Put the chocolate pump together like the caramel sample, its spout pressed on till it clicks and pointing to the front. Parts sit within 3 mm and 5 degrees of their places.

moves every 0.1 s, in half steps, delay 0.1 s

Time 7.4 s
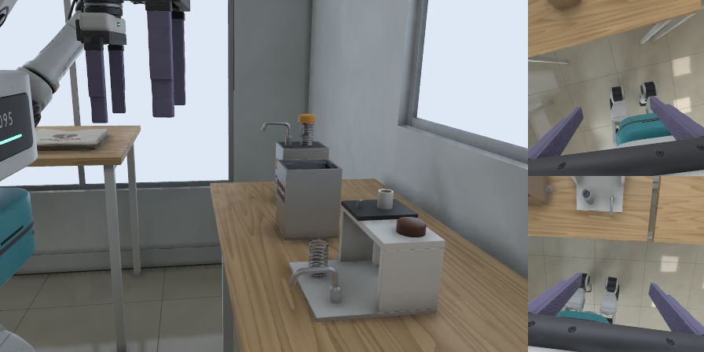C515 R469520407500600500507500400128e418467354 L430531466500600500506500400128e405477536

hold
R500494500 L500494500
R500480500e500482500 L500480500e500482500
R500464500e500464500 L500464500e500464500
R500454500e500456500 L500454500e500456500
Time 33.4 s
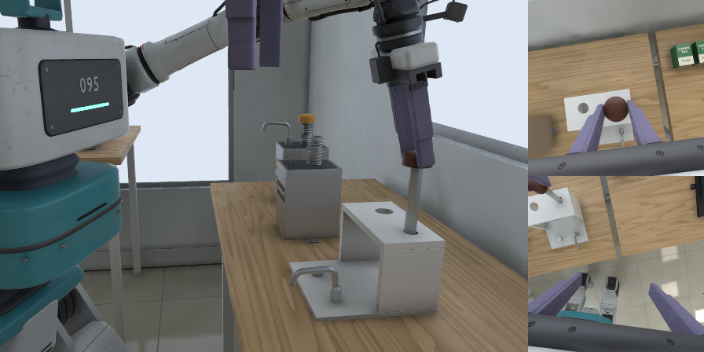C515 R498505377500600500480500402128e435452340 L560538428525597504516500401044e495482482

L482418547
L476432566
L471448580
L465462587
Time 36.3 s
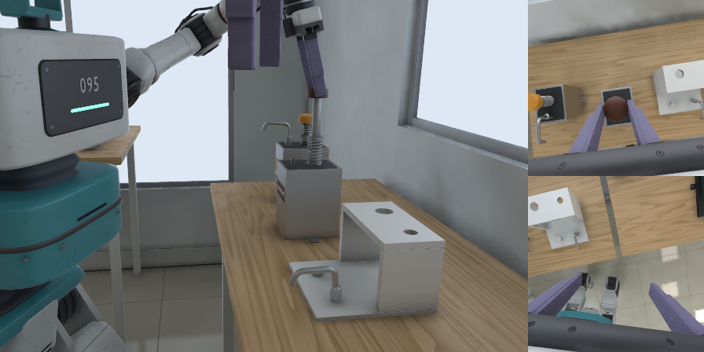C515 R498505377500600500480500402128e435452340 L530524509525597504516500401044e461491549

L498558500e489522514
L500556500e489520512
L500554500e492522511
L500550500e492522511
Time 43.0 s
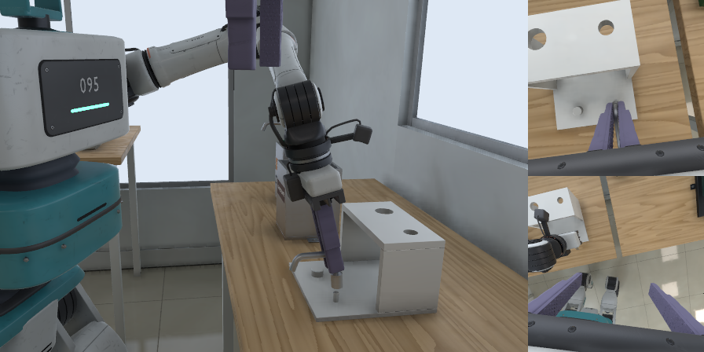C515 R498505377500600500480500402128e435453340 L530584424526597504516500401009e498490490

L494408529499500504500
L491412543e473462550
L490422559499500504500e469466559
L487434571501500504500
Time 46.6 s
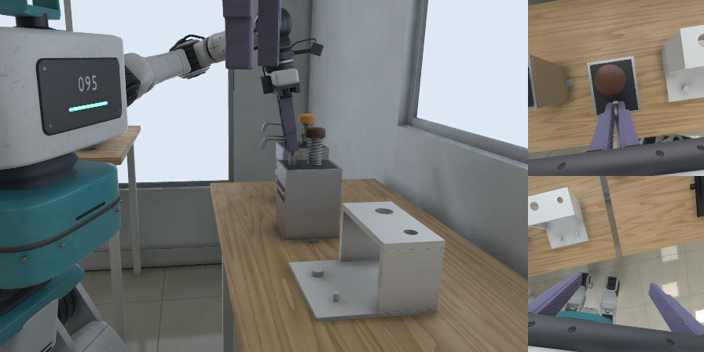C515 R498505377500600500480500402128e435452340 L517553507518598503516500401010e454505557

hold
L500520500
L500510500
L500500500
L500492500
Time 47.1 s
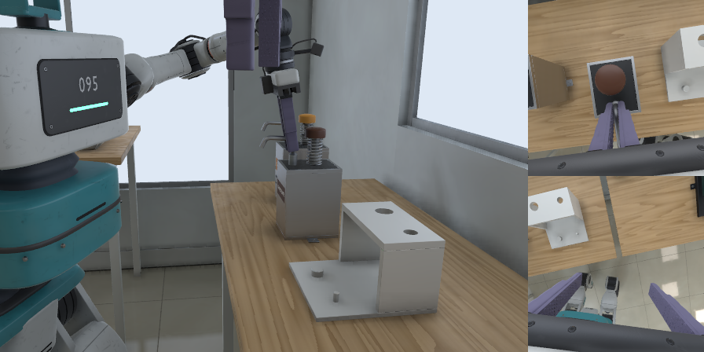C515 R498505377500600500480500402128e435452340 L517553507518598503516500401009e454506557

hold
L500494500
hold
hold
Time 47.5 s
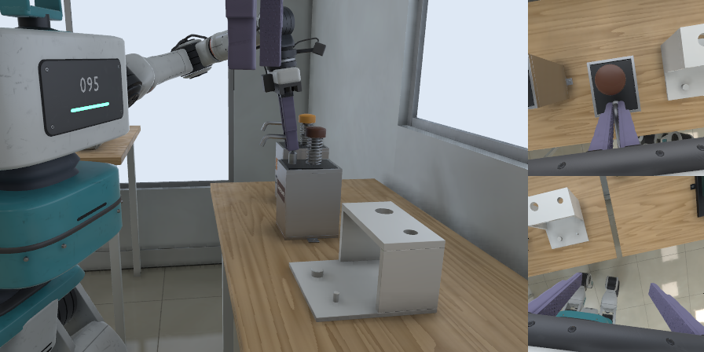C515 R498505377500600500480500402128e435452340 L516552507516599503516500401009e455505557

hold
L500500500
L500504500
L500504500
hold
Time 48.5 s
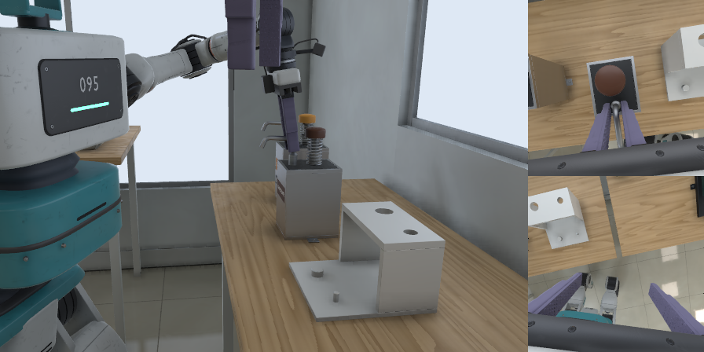C515 R498505377500600500480500402128e435452340 L517553507516599503516500401020e454505557

hold
hold
L498490502
L494474501
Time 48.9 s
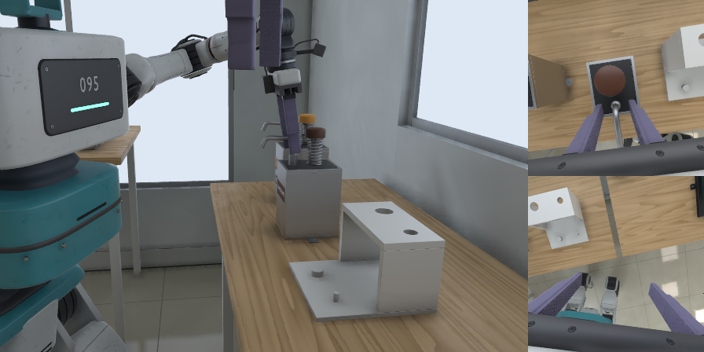C515 R498505377500600500480500402128e435452340 L516553507516599503516500401049e455505557

L488454498
L480434496e496480499
L471422494e495472497
L460418494500500500500
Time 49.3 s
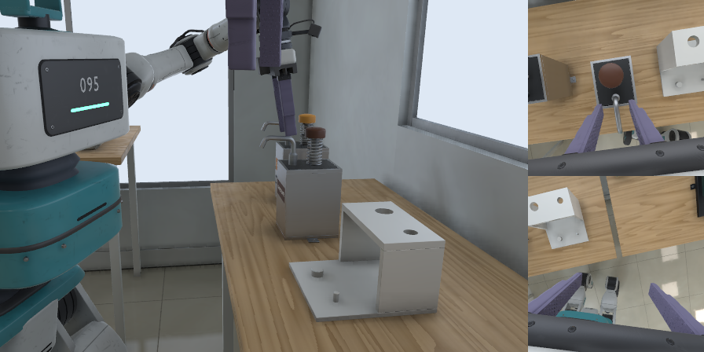C515 R498505377500600500480500402128e435452340 L513541506516599502516500401049e454502556

L453424492
L449430491
L455444492e493476496
L468460495e486472497
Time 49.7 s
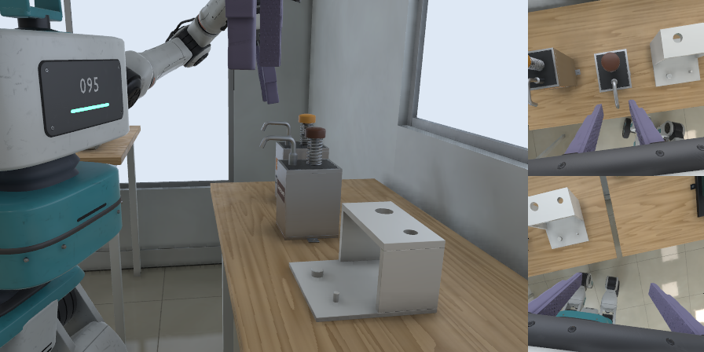C515 R498505377500600500480500402128e435453340 L504526505517599502516500401049e453497555

L480478496e488478498
L492490498e494490499
hold
hold
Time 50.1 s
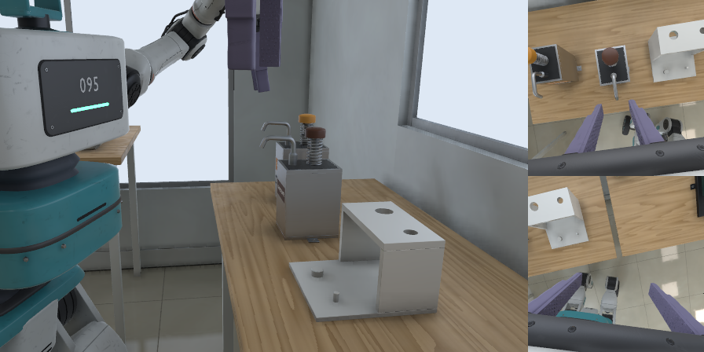C515 R498505377500600500480500402128e435452340 L499520504516599502516500401049e451493555

hold
hold
hold
hold
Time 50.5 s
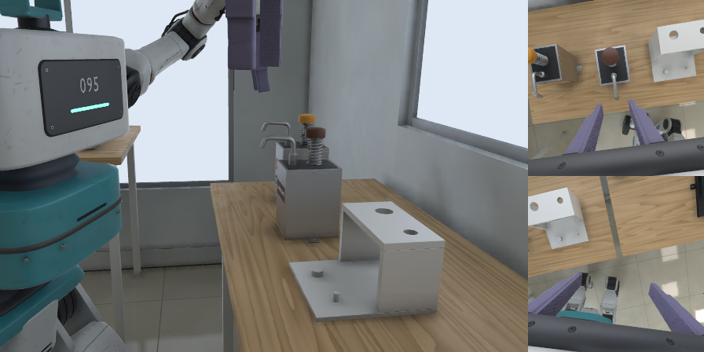C515 R498505377500600500480500402128e435453340 L499520504516599502516500401049e451493555

hold
hold
hold
hold
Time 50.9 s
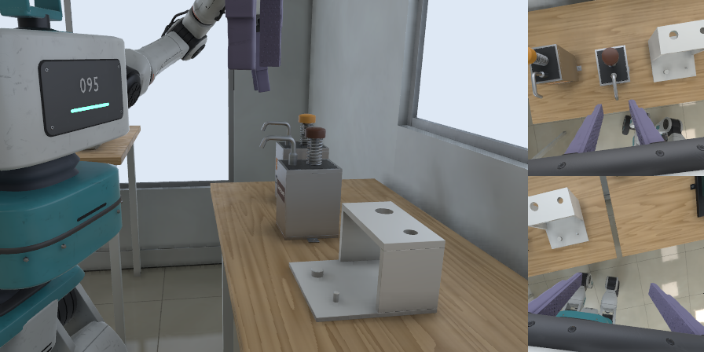C515 R498505377500600500480500402128e435453340 L499520504516599502516500401049e451493555

done
